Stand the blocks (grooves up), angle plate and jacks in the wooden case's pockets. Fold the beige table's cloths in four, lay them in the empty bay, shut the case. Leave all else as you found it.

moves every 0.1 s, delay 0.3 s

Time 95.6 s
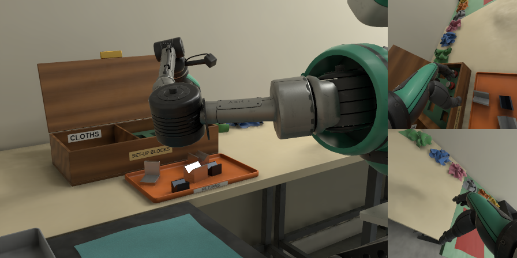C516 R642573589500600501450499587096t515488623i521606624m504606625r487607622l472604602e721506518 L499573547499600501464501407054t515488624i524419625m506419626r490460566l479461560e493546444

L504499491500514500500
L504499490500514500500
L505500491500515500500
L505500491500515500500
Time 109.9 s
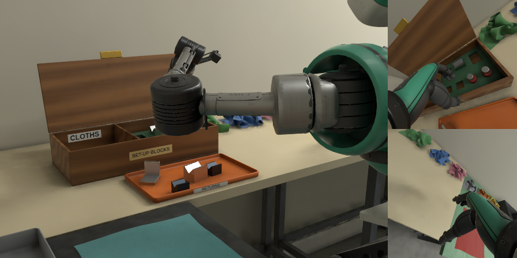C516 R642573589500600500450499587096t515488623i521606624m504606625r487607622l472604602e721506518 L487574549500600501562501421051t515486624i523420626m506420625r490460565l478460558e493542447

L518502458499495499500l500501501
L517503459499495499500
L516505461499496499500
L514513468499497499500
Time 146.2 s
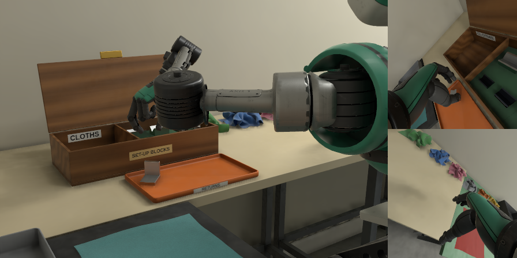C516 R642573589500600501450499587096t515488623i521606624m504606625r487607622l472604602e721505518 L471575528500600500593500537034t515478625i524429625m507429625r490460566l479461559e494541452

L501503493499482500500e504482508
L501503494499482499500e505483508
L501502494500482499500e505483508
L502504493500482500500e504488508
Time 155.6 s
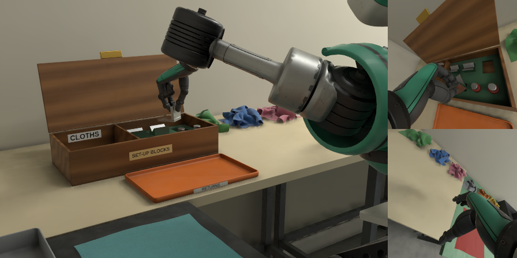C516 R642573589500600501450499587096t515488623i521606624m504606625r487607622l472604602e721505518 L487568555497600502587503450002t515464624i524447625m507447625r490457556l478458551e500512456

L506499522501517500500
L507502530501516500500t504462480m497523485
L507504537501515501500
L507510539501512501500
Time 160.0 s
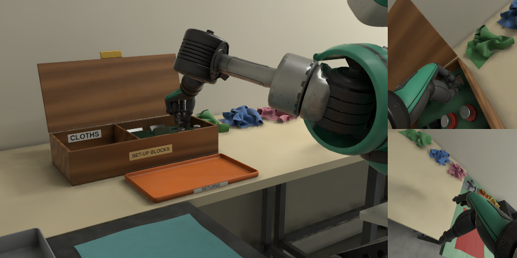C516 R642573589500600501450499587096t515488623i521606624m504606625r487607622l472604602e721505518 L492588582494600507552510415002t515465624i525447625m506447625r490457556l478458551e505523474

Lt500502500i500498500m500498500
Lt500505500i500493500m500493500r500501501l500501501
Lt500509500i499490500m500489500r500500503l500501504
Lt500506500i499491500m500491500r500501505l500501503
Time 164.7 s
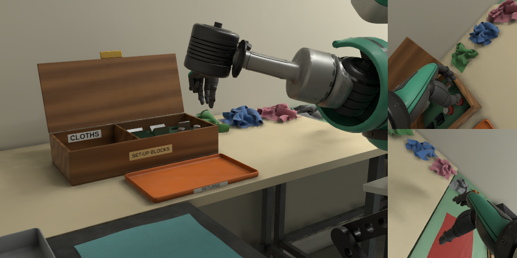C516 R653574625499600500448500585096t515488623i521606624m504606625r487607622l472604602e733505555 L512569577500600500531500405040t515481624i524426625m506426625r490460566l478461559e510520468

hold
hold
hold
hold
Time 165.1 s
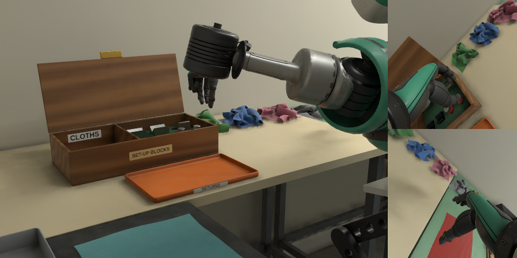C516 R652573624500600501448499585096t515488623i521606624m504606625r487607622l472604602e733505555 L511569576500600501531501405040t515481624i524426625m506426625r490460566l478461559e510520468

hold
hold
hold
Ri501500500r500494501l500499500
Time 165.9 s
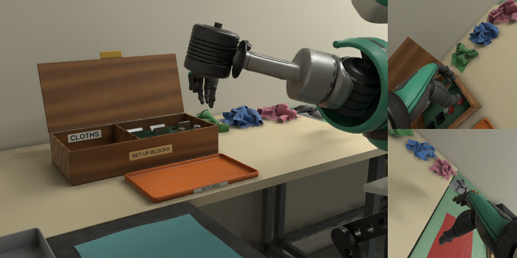C516 R653573624500600501448499585096t515488623i521606624m504606625r487606622l472604602e733505555 L512569576500600500531500405040t515481624i524426625m506426625r490460566l478461559e510520468

Rl503484459
Rr500499491
hold
Rr501500498e503506501
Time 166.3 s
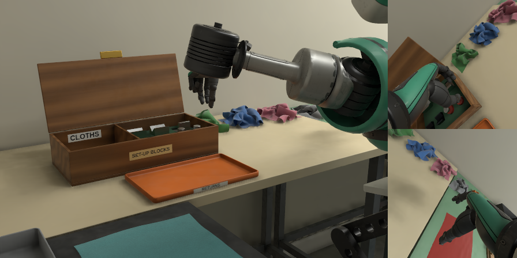C516 R653573624500600501448499585096t515488623i524605624m506606625r490541579l478539581e733505555 L512569576500600500531500405040t515481624i524426625m506426625r490460566l478461559e510520468

Rl500500498e508517503
Rr500500498e511526505
Rr500501497e510529506
Re508527506
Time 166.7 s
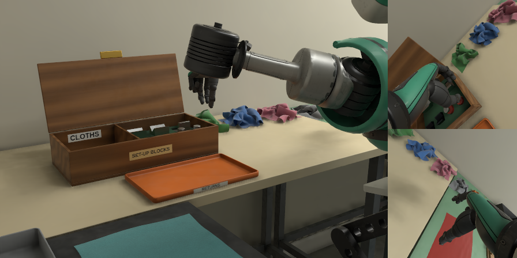C516 R653573624500600501448499585096t515488623i524605624m506606625r490540570l479539561e734506555 L512569576500600500531500405040t515481624i524426625m506426625r490460566l478461559e510520468

Re506525506
R499499500t500502501i500495501m500498500e505522505
R496499500t500507501i500489501m500492500e502518507
R491500500t500511501i500486501m500488500e498514511
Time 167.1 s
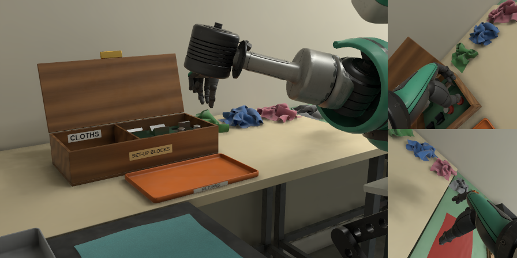C516 R653573624499600500448499585096t515488623i524605624m506606625r490540567l478539559e737516557 L512569576500600500531500405040t515481624i524426625m506426625r490460566l478461559e510520468

R483500500500499500500t500512501i500488500m500488500e494520519
R474500499t500512500i500489500m500488500
R463499500501498500500t500512500i500489500m500488500
R454500500t500512500i500489500m500488500
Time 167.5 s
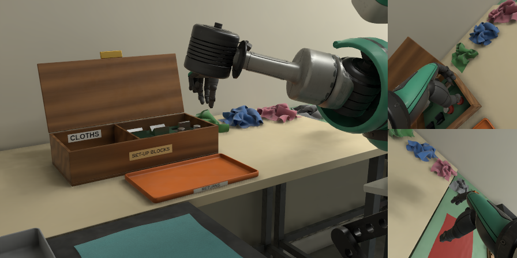C516 R651573624499600501448499585087t515495624i524594626m506599625r490540566l478539559e738524560 L512569576500600500531500405040t515481624i524426625m506426625r490460566l478461559e510520468

R449499501500498500500t500512500i500496500m500489500
R447498500500498500500t500504500i500496500m500495500
R447499499500497499500t500503500m500496500
R447499498m500499500e447518528
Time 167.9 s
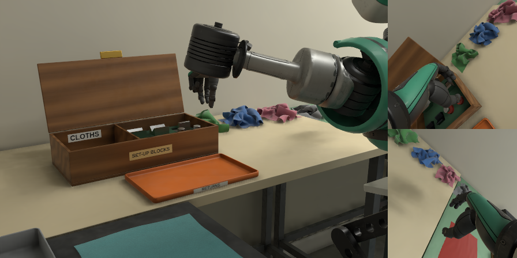C516 R638573624499600500446499584058t515509624i524580626m506584625r490540566l478539559e730543575 L512569576500600500531501405040t515481624i524426625m506426625r490460566l478461559e510520468

R448499499501498500500t500510499i499495499m500494499r500500498l501501499
R449499499501498501500t500500499i500499500m500499500r499500500l501500500
R449502499t499500500i500501500
R449503500500498500500t500497500r500500501l500500501
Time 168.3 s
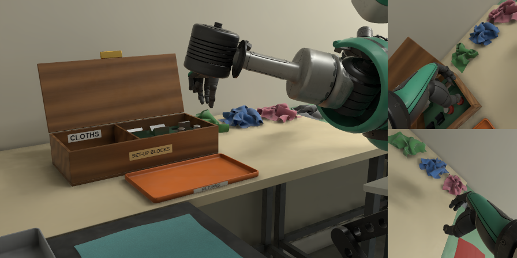C516 R616573624500600499444501583047t515515625i524577626m506577625r490540566l478539559e707560590 L512569576500600500531500405040t515481624i524426625m506426625r490460566l478461559e510520468

R449505500
R449506499501499501500
R449508499
R450509500501499501500
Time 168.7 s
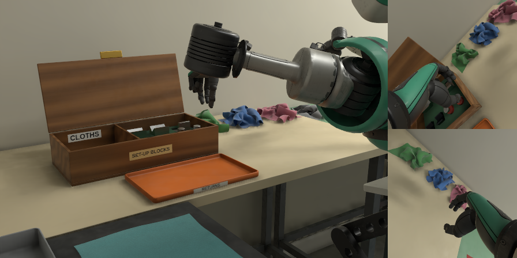C516 R596574624500600499442501581044t515517624i524576625m506576625r490540566l479539559e687562596 L512569576500600500531500405040t515481624i524426625m506426625r490460566l478461559e510520468

R450512500
R450513501e459495495
R450514500
R451513501
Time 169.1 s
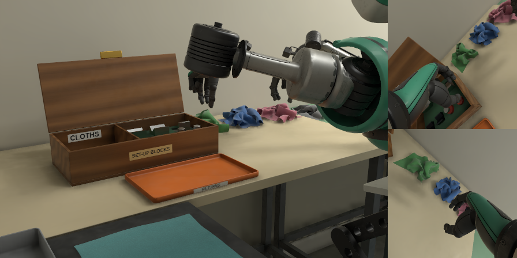C516 R575577623501600500441501580044t515517624i524577625m506576625r490540566l479539560e668563596 L512569576500600500531500405040t515481624i524426625m506426625r490460566l478461559e510520468

R450513500
R451513501
R457511501
R466510501
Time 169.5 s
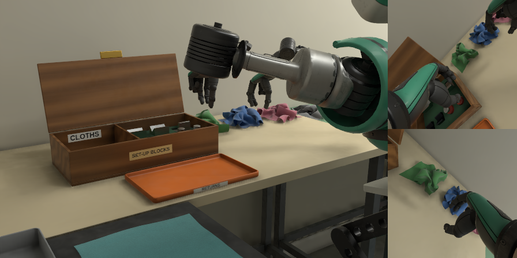C516 R555582623501600500440501580044t515517624i524577625m506576625r490540566l479539560e650560593 L512569576500600500531500405040t515481624i524426625m506426625r490460566l478461559e510520468

R477507501
R486504501
R494501501
R498501501
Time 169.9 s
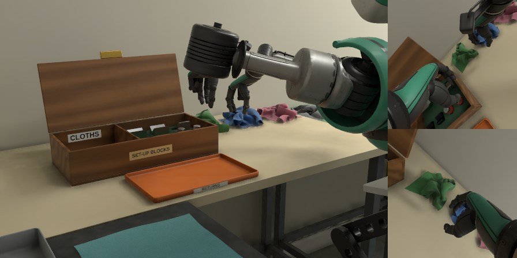C516 R538587623501600500440501580044t515517624i524577625m506576625r490540566l479539560e634556586 L512569576500600500531500405040t515481624i524426625m506426625r490460566l478461559e510520468

hold
hold
hold
R499501500t500502500i500498500m500498500e500497501
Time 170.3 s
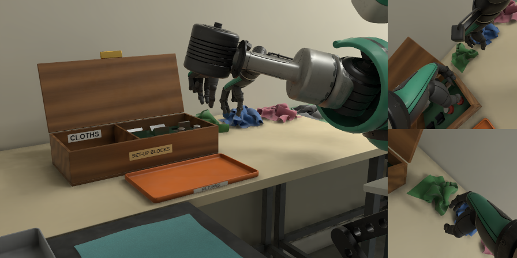C516 R534588623500600500440500580044t515517624i524577625m506576625r490540566l479539560e630555583 L512569576500600500531500405040t515481624i524426625m506426625r490460566l478461559e510520468

R497503501500501500500t500504500e498494500
R493506503500502500500t501512498i499494499m500494498r500500498l500500498e493491497
R490510503500502500500t500501500i500499500m500499500r500499500l500499500e489490494
R489512503500502500500t500508499i500495499m500495499r500500499l500500499e488490492
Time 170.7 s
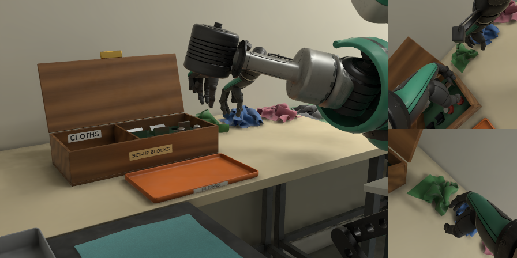C516 R533589623500600500440500580042t515518624i524576625m506575625r490540566l479539560e630555583 L512569576500600500531500405040t515481624i524426625m506426625r490460566l478461559e510520468

R491513503t499495501i501501500m500502501r500500501l500500501e489492492
R493515502500501501500e492495494
R496516502e495498496
R498517502e496500497
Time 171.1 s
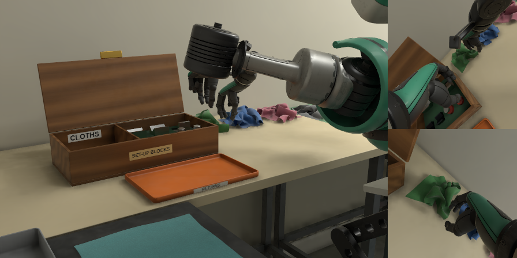C516 R530593625501600500443500582031t515525623i523571625m506571625r490540565l479539559e627551581 L512569576500600500531500405040t515481624i524426625m506426625r490460566l478461559e510520468

R498516501e496499497
R498513500500500500500e496499497
R499508500e497499498
hold
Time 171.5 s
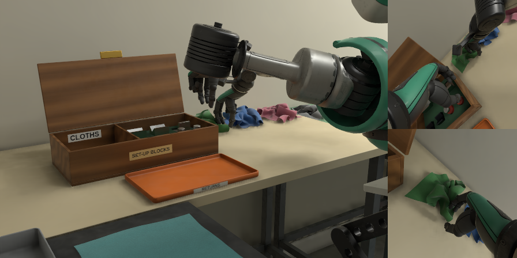C516 R528599626500600500443500582038t515520624i524573625m506573625r490540566l478539559e624550579 L512569576500600500531500405040t515481624i524426625m506426625r490460566l478461559e510520468

hold
hold
hold
Rt500504500i500497500m500496500
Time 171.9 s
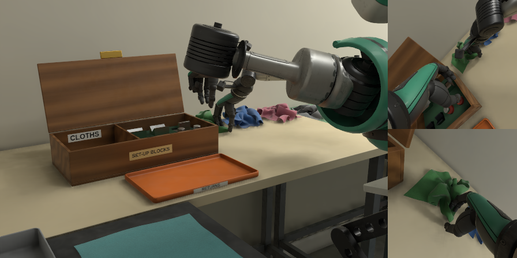C516 R528602626500600500443500582038t515520624i524573625m506573625r490540566l478539559e623549578 L512569576500600500531500405040t515481624i524426625m506426625r490460566l478461559e510520468

Rt500505500i500496500m500495500
Rm500495500
Rt500504500i500496500m500495500
Rt500503500i500496500m500495500
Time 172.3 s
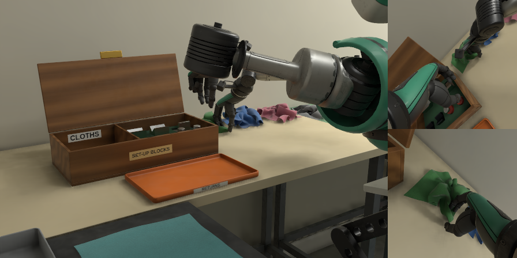C516 R528602626500600500443500582035t515522624i524572625m506572625r490540566l478539559e623549578 L512569576500600500531500405040t515481624i524426625m506426625r490460566l478461559e510520468

Rt500503500m500495500
Rt500503500i500496500m500495500
Rt500503500i500496500m500495500
Rt500504500m500495500
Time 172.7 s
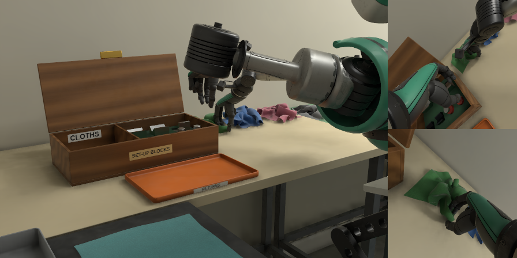C516 R528602626500600500443500582024t515527624i524567625m506565625r490540566l478539559e623549578 L512569576500600500531500405040t515481624i524426625m506426625r490460566l478461559e510520468

Ri500496500m500495500
Rt500504500i500496500m500495500
Rt500504500m500495500
Rt500504500i500496500m500495500
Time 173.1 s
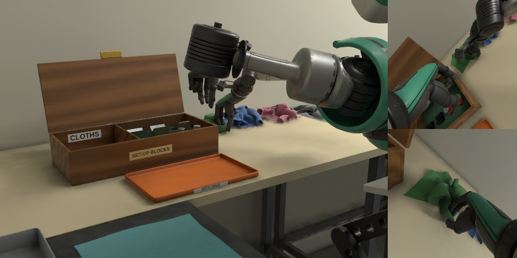C516 R528602626500600500443500582015t515531624i524562625m506559625r490540566l478539559e623549578 L512569576500600500531500405040t515481624i524426625m506426625r490460566l478461559e510520468

Rt500504500i500496500m500495500
Rt500504500i500496500m500495499
Rt500504500i500496500m500495499
Rt500505500i500496500m500495500
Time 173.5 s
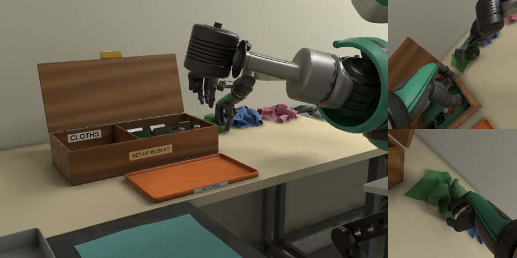C516 R528602626500600500443500582005t515535624i524558625m506553626r490540566l478539559e623549578 L512569576500600500531500405040t515481624i524426625m506426625r490460566l478461559e510520468

Rt500506500i499495500
Rt500507500i499494500
Rt500503499i499494499
Rt501509497i499497499m500495497
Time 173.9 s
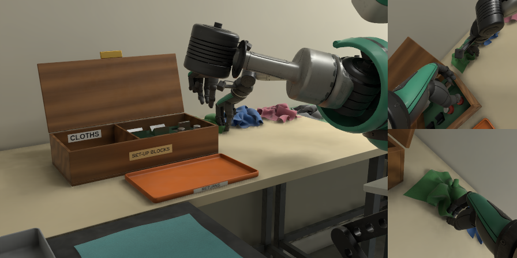C516 R528602626500600500443500582001t515536625i525554626m506550627r490540566l478539559e623549578 L512569576500600500531500405040t515481624i524426625m506426625r490460566l478461559e510520468

Rt503526490i497490495m498487492r500500498l501500498
Rt505541480i495483491m497481487r500500497
Rt507547473i494479489m495478485l501500497
Rr500500497
